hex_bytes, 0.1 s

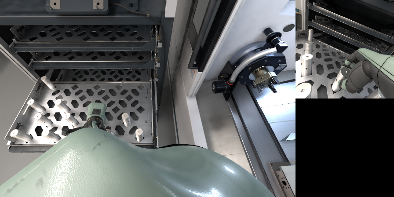R -279 659 309, -28 95 15, 0 -16 99, 29, tips 19 31 149, 31 79 150, 7 79 150, -14 52 67. Base. Head 45 57. Camera 811, 0 84 54, 100 0 0

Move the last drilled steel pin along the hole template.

7FA7F0816800800800E04800800800800800800800800800800800800800800800800800
